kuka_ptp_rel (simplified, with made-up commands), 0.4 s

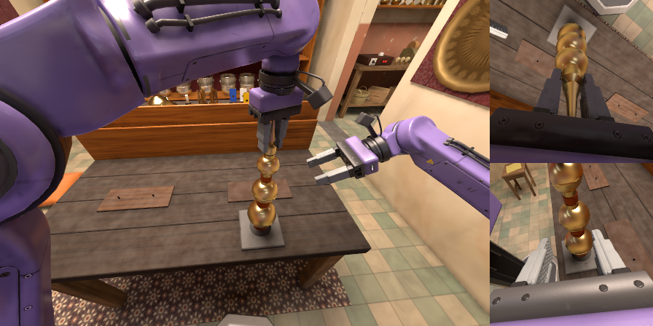R joints 100 70 96 105 -6 -85 144, 458 -163 321, -7 86 -50, 100 8 0, 57. L joints 156 -7 45 64 25 -115 111, 454 -33 405, 0 0 -100, -50 86 0, 29. Torso joints 622. Base. Head 4 41. Camera 134 5 622, 75 5 -66, 7 -100 0

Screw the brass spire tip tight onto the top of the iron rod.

R: PTP_REL {A1 0.06, A2 0.04, A3 0.03, A4 0.08, A5 0.00, A6 0.01, A7 0.07}
L: PTP_REL {A1 -7.94, A2 5.41, A3 13.87, A4 -0.01, A5 -11.01, A6 -5.28, A7 -39.32}
L: GRIP(0.3)
